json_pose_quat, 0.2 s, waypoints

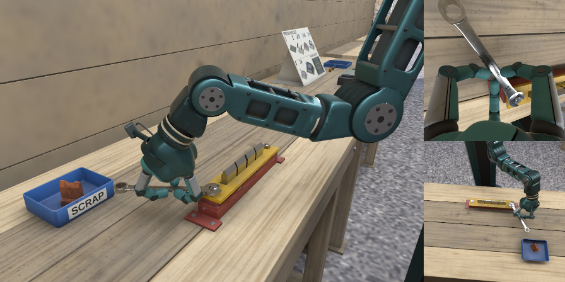R 492 46 45, 9 -37 -92, -84 -53 13, 18, tips 0 -17 135, 18 10 138, -12 7 134. Base. Camera 340 564 389, 13 -91 -40, -99 -15 1
{"arm": {"position": [0.492, 0.046, 0.045], "rotation": [0.144, 0.864, -0.464, 0.130], "gripper": 0.018, "thumb": [0.000, -0.017, 0.135], "index": [0.018, 0.010, 0.138], "middle": [-0.012, 0.007, 0.134]}, "base": [0.000, 0.000, 0.000]}

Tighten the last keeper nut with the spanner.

{"arm": {"position": [0.496, 0.048, 0.045], "rotation": [0.144, 0.865, -0.463, 0.129], "gripper": 0.003, "thumb": [0.000, -0.016, 0.135], "index": [0.013, 0.007, 0.134], "middle": [-0.011, 0.007, 0.134]}}
